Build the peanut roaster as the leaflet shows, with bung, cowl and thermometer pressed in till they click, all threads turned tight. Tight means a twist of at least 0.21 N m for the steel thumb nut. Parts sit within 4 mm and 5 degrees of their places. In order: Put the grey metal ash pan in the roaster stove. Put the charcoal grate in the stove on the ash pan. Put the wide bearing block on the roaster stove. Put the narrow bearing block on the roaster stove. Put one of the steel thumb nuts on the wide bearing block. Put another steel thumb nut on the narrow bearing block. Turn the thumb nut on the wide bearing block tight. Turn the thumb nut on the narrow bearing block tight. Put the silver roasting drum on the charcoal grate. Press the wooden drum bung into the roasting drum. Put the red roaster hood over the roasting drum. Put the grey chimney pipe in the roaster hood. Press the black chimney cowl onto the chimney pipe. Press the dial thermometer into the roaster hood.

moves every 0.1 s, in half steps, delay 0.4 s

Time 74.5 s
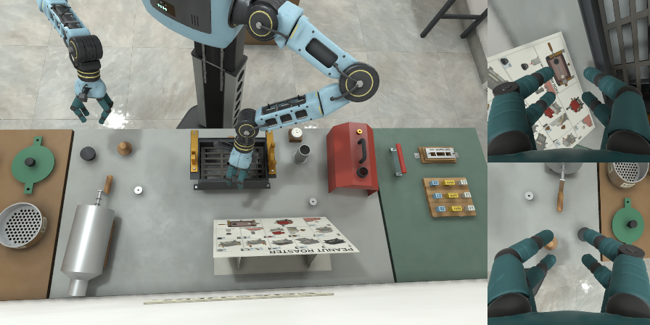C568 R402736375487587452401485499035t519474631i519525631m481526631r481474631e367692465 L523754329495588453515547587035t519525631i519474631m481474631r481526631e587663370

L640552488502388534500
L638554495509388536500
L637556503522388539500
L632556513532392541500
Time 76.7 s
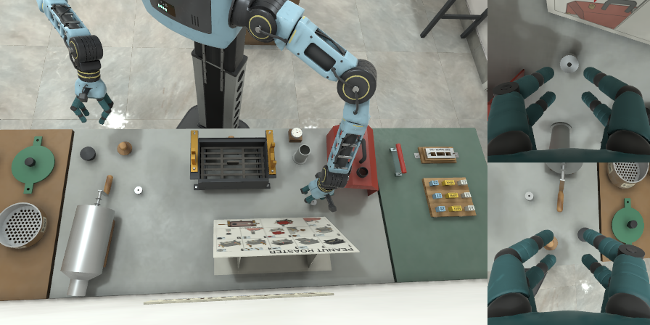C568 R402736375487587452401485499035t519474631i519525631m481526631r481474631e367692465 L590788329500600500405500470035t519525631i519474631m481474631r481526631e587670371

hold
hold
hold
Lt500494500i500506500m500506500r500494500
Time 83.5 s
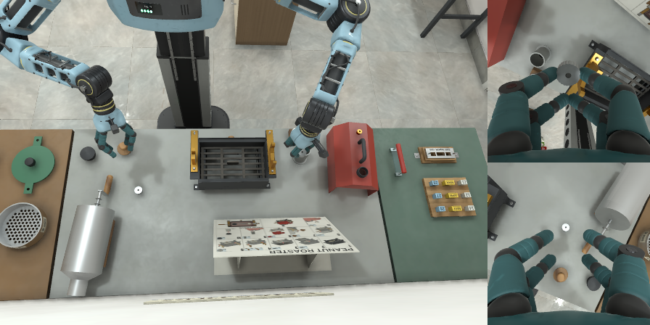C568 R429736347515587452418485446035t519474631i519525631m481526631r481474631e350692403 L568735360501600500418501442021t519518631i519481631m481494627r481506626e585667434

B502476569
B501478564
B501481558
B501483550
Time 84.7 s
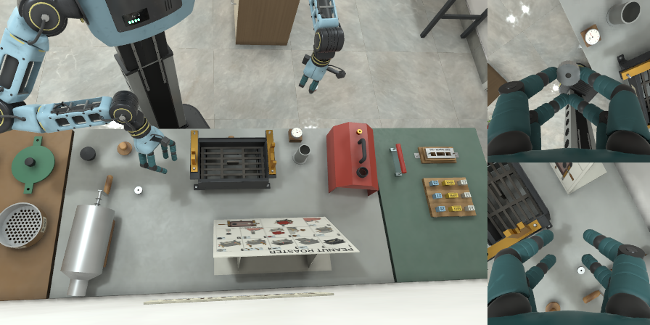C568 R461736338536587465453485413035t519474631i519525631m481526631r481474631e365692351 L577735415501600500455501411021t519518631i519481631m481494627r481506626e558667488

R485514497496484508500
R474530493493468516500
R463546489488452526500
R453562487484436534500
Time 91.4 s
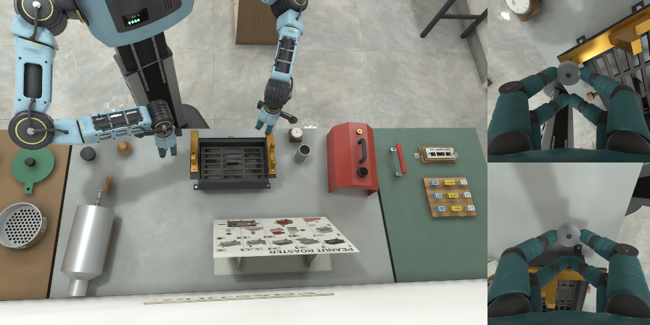C568 R461759365499600499469501595021t519482630i519519631m481505627r481494627e393686339 L543760385500600501454501411021t519518631i519481631m481494627r481506626e552692459

R549518556500414500500
R536526540502436499500
R519526523502462499500 Li501525489
R507520512502480499500
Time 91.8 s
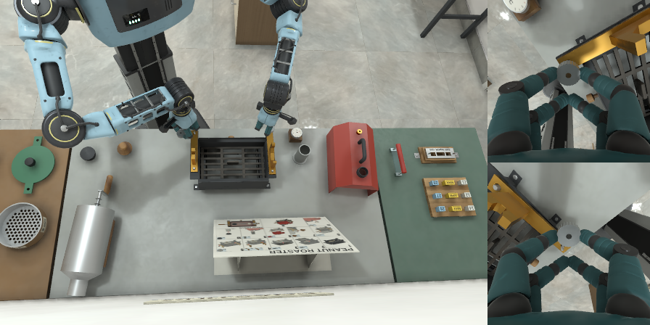C568 R474756379499600498414500551021t519482630i519519631m481505627r481494627e412685340 L543761385500600501454501411021t519518631i519481631m481494627r481506626e552692459

R500510503 Li501525489
Li501525489
Li501525489
Li501525489
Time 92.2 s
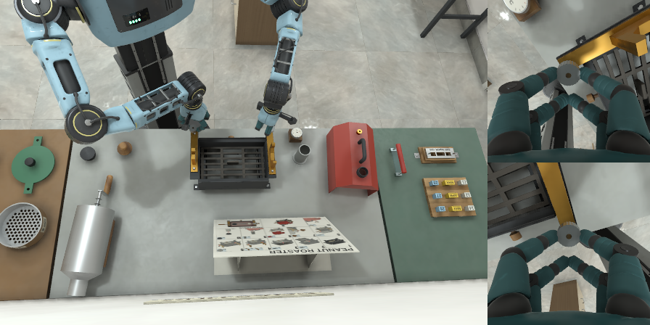C568 R480760384499600498403499522021t519482630i519519631m481505627r481494627e419686343 L543761385500600501454501411021t519518631i519481631m481494627r481506626e552692460

Li501525489
Li501525489
Li501525489
Li501525489
Li501525489
Li501525489
Li501525489
Li501525488
Li501525488
Li501525489
R496500501 L498500501i501525489
R496502501 L498504501498502501500i501525489
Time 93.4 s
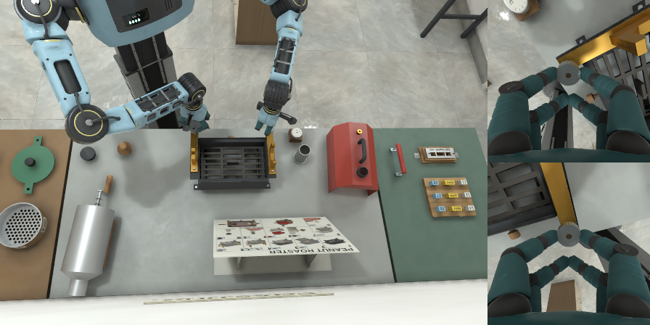C568 R480761384499600498402500522021t519482630i519519631m481505627r481494627e419686343 L543761385500600501454501411021t519518631i519481631m481494627r481506626e552692460

R497506500 L498506501i501525489
R497508500 L498508501i501525489
R498510501i500476489 L498508501i501525489
R497510503 L497510500i501525489
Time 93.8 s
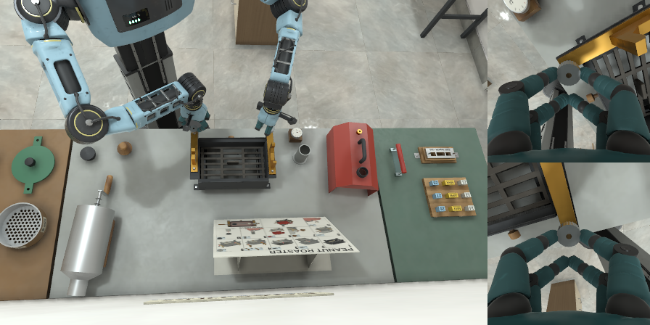C568 R479761384499600498402500522021t519482630i519519631m481505627r481494627e419686343 L543761385500600501454501411021t519519631i519481631m481494627r481506626e552692460

R496510501 L497510500i501525489
R496510501 L496510501i501525489
R497510500 L496510501i501525489
R498512501 L496510501i501525489
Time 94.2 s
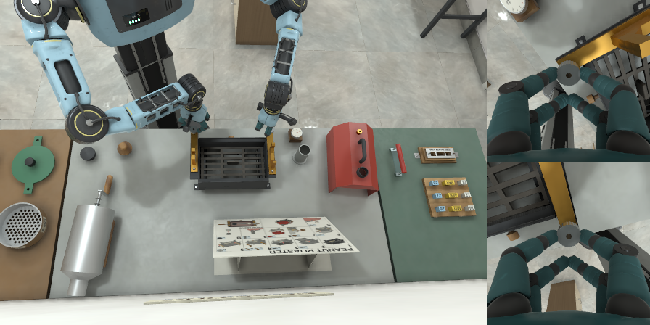C568 R480762384499600498402500522021t519481630i519519631m481505627r481494627e419687344 L543763385500600500454500411021t519519631i519481631m481494627r481506626e552693460

Li501525489
R497504500 L498502501i501525489
Li501525489
Li501525489
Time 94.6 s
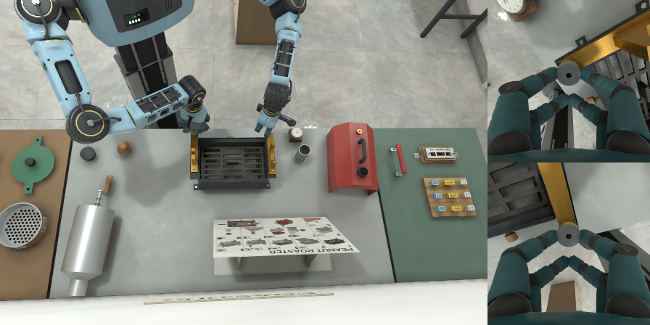C568 R479764384499600498402500522021t519481630i519519631m481505627r481494627e419688344 L543765385500600500454500411021t519519631i519481631m481494627r481506626e551694459

Li501525489
Li502525489
R497502500502506499500 L498502501502506499500i502525489
R500502500502516499500 L500502503502518499500i502525489
R505502496500546500500 L502502506500546500500i502525489
R509502492500584500500 L507502512500584500500i502525489
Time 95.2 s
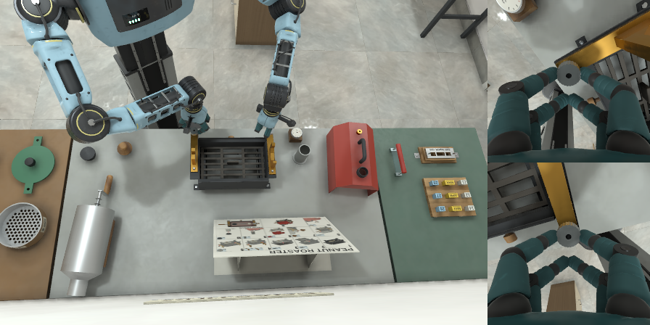C568 R480765384499600498402500522021t518481630i519518631m481505627r481494627e419688344 L543765385500600500454500411021t519519631i519481631m481494627r481506626e551694459

R514502489500616500500 L511502514500614500500i502525489e517476504
R513502484500632500500 L516502513502630499500i502525489
R510502481500636500500 L519502508502636499500i502525489
R505502478499636498500 L521500503500636500500i502525489
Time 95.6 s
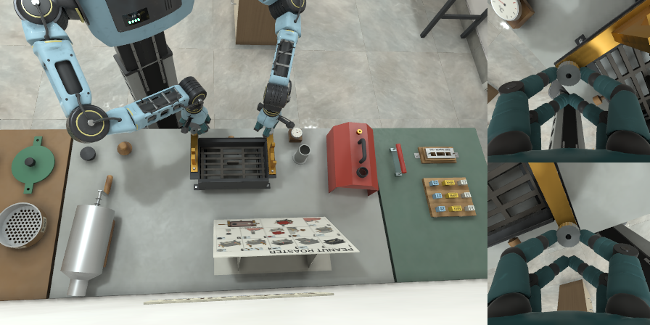C568 R481765384499600499410500544021t518481630i519518631m481505627r481494627e419690345 L544765386500600500433500425021t519518631i519481631m481494627r481506626e552693460

R501502476499636498500 L520500499500636500500i502525489
R497502477499638498500e476526512 L519502495502636499500i502524489
R491502476500638500500 L518502490502638499500i502525489
R487502477500636500500 L515502487502638499500i502524489e506484479
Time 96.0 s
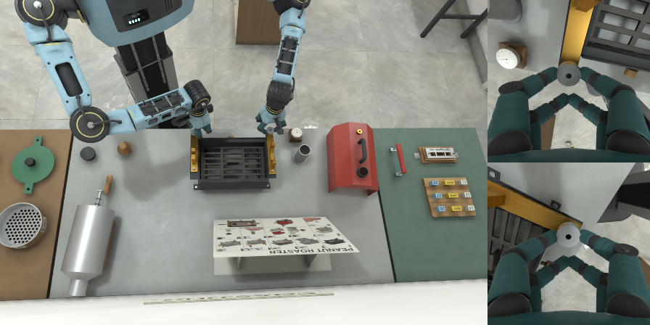C568 R483765381498600499470500595021t518481631i519518631m481505627r481494627e417696348 L547765387501600499400501496021t519519631i519481631m481494627r481506626e554689461

R482502481500636500500 L513500484502636499500i502524489e504484476
R479502484499636498500 L509500482499636498500i502524489e502486475
R475502489499638498500 L503502479499636498500i502524489e501490473
R474502493499638498500 L501502479499636498500i502524489
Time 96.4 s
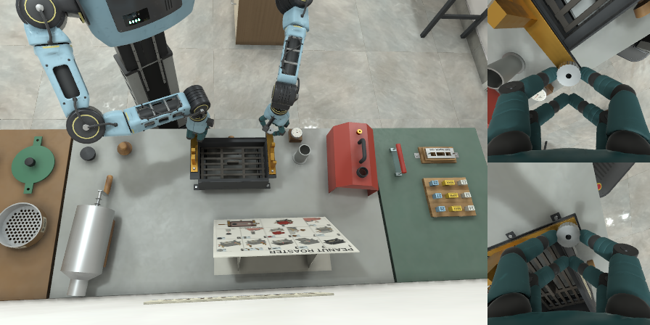C568 R483765377498600501550500587021t518481630i519519631m481505627r481494627e412700351 L551765386500600499430500571021t519519631i519481631m481494627r481506626e556686459

R473502499500636500500 L495500478500636497500i502524489
R473502502500636500500 L491500479500636497500i502524489
R474502509498636501500 L488502482500638497500i502524489
R476502512498638501500 L483502486500638500500i502524489
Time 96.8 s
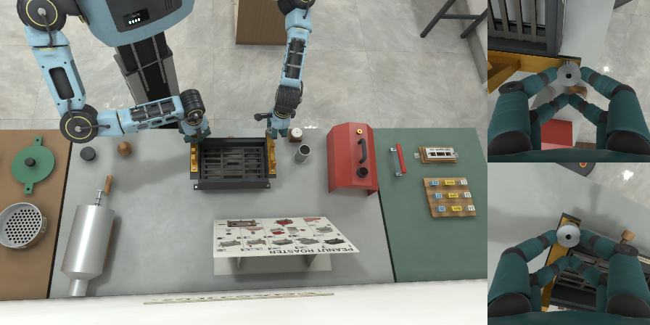C568 R480765375500600501598500521021t518481630i519518631m481505627r481494627e406706354 L552766383499600499505501600021t519519631i519481630m481494627r481506626e556684455

R480502517500636500500 L480502488500636500500i502524489
R482502520500636500500 L478502492500636500500i502524489e499488480
R487502521498630501500 L478500495499630498500i502524489
R491502520498620501500 L479500499499620498500i502524489
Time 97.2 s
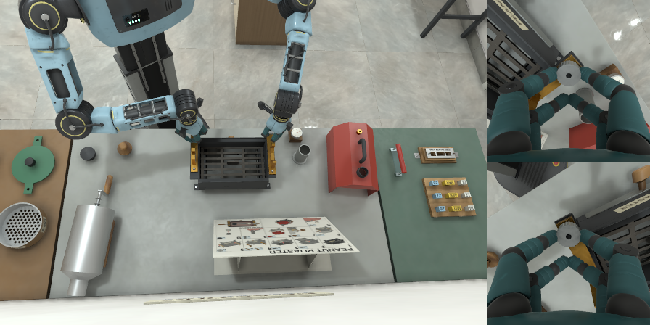C568 R476765375500600501582500442021t518481630i519519631m481505627r481494627e400712362 L550766379499600499577501563021t519518631i519481630m481494627r481506626e556683451

R496502517498592501500 L483500501499592498500t499485495i502524489
R496502511500554500500e499510524 L490502503500552500500i502524489
Li502524489
Li502524489
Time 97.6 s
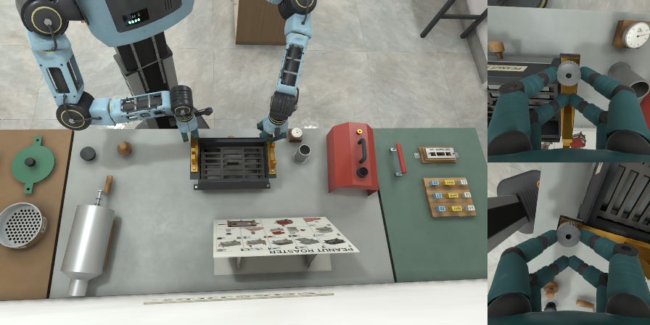C568 R473765379501600501516500401021t518481630i519519631m481505627r481494627e397718373 L547765378499600500599501490021t519518631i519481630m481494627r481506626e556681448

L497500500500502500500i502524489
Li502524489
Li502524489
R498500501 L498498501i502524490
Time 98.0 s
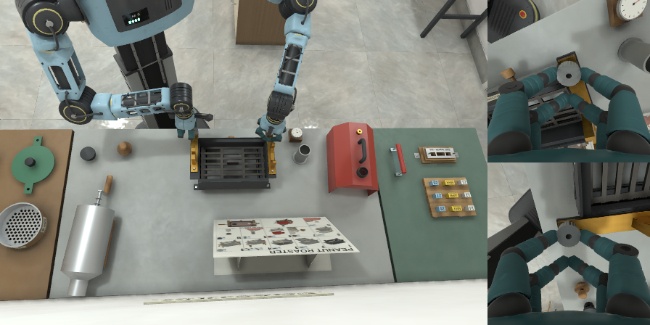C568 R473765380501600500493500400021t518481630i519519631m481505627r481494627e397719376 L546766378499600500595501467021t518518631i519481630m481494627r481506626e556681448

Li502524490
Li502524490
Li502524489
Li502525489
Li502525489
Li502525489
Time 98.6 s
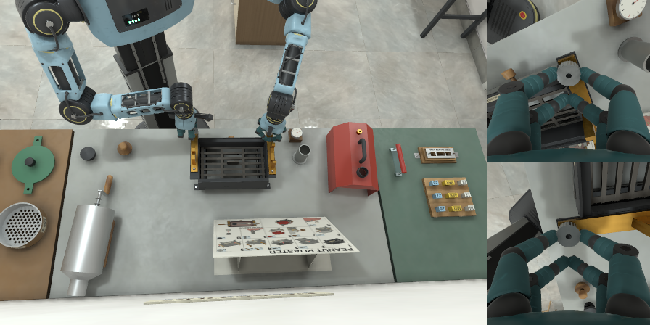C568 R473765380501600500493500400021t518481631i519519631m481506627r481494627e397720376 L546765378499600500594501467021t518519631i519481631m481494627r481506626e556681448

Lm500508496
Rt500510497i500483494m500494497r500506497 Lt500489496i500518493m500505497r500494497
Rt500503499i500495498m500499499r500501499 L497500500t500497499i500505498m500501499r500499499
R497500500498496501500t500499500i500501500m500503500r500497500 L499500498500496500500t500501500i500499500m500497500r500503500
R499500498498486501500t500497500i500503500m500505500r500495500 L499498498500486500500t500503500i500497500m500495500r500505500
R499498496500470503500t500495500i500505500m500508501r500492501 L502494499499470498500t500505500i500495500m500492501r500508501
R501496489501434502500t500494500i500505500m500513503r500488503 L507488499500432497500t500506500i500494500m500488503r500512503
R503496482500398500500t500497500i500504500m500513503r500488503 L514486501502398499500t500503500i500496500m500488503r500512503
R505498481500374500500i500501500m500510503r500490503 L517486504500374500500i500500501m500490503r500510503
R509500482500366500500t500501500i500499500m500506502 L519488508500368500500t500499500i500502500
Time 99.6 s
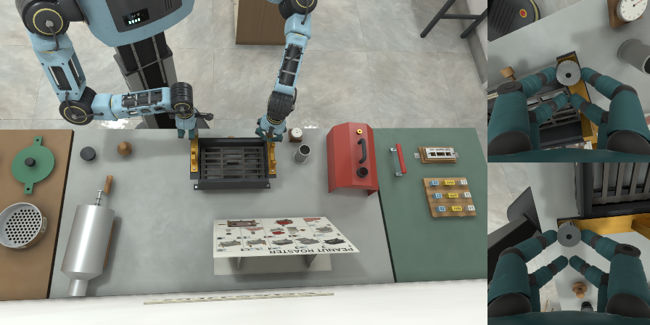C568 R473765380500600500501500400028t518478631i519522631m481510627r481489627e397719375 L546765378500600500597500474028t518522631i519478631m481490627r481510627e556681448

R511500485501366502500m500504501r500496501 L517492512500366500500e503502513
R515498490503366500500m500502500 L516496516500364500500i500501500m500498501r500502501e501504514
R518498493503366500500m500501500 L511498520500364500500e502504519
R519498495502366499500 L507498521500364500500e501506520
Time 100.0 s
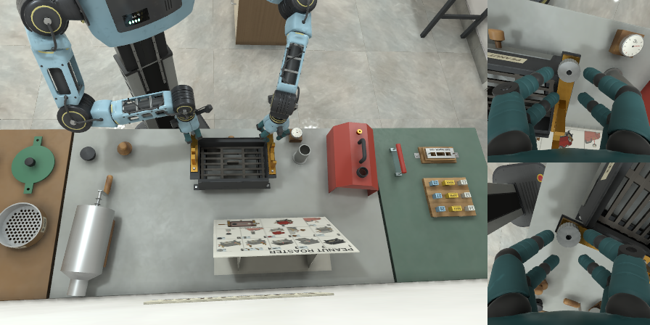C568 R475765376500600499564500423034t518475631i519525631m481522631r481478630e399714365 L549763378500600500591500542034t518525631i519475631m481478630r481522630e556682450

R518500500500366500500 L503500523500366500500e501506523
R518498506500364500500 L499498521500366500500e501506523
R516498510500364500500 L493500524500366500500
R514498514501364502500 L489498522498364501500
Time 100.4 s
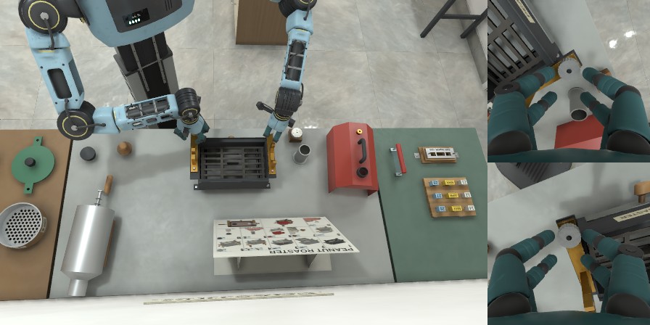C568 R478765375500600500600500495033t518476631i519524631m481524631r481476631e404708357 L552763381500600500530500595032t518524631i519476631m481476631r481524631e557683454

R511498517501366502500 L484500518500364500500
R508498519500366500500 L483498517500364500500
R504498520500366500500 L479498512500366500500
R499498521500366500500 L478498508500366500500e495512507
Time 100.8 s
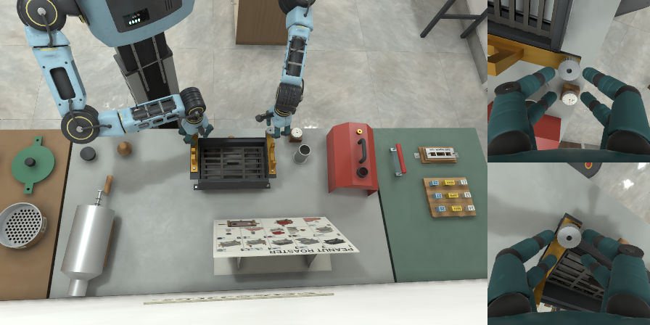C568 R481765376499600499570501571033t518476631i519524631m481524631r481476631e410702352 L551763385499600500451500587032t518524631i519476631m481476631r481524631e557684458

R495500522501366502500 L476500502500366500500e494512502
R491500520501366502500 L476502499500364500500e490516498
R487500519501364502500 L475506495500364500500e486522496
R484498516502368499500 L478510492500368500500e485526491
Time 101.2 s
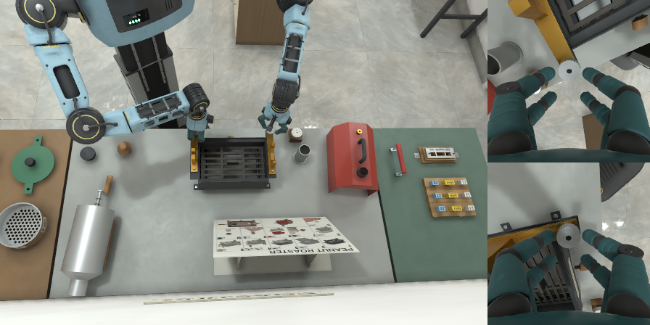C568 R483765380500600499496501600033t518476631i519524631m481524631r481476631e415697349 L548762387499600499402500522032t518524631i519476631m481476631r481524631e556687461

R482498512502378499500 L481512490500378500500e484526490
R482498510500396500500 L485512489500396500500
R487498506500434500500 L491506492500434500500
L493504498500468500500
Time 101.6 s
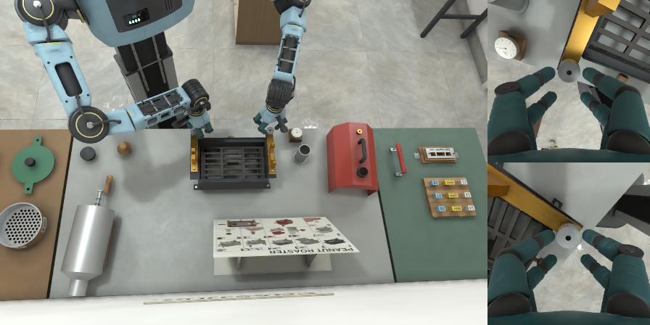C568 R481765383500600499423500564033t518476631i519524631m481524631r481476631e418691346 L545764386500600499418499443032t518524631i519476631m481476631r481524631e554690461

hold
hold
R497500500500500500500
R497500500
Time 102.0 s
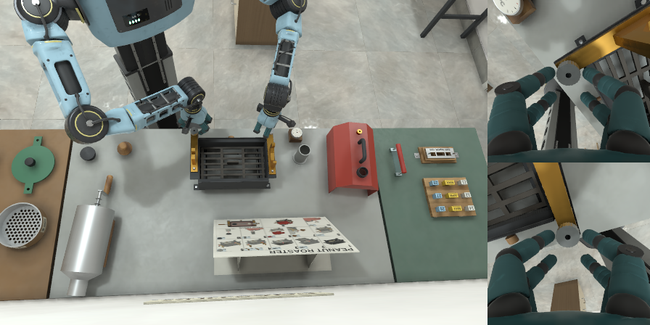C568 R479765384500600499403501522033t518476631i519524631m481524631r481476631e418688344 L543765385500600500453499412032t518524631i519476631m481476631r481524631e552693460

hold
R498498501500502500500t500506500i500493500m500494500r500506500 L498498501499504498500t500493500i500508500m500507500r500493500
R501498502501512502500t500511500i500489500m500489500r500511500 L498498501500514497500t500488500i500512500m500512500r500488500
R503500500501532502500t500511500i500489500m500489500r500511500 L501496504500532497500t500489500m500512500r500488500
R507500496501568502500t500501499i500497499m500498499r500502499 L506496508502568499500t500497498i500507497m500505498r500495498
R512502493500604500500t500506497i500488495m500493497r500507497 L510498512500604500500t500492496i500516493m500510495r500491495
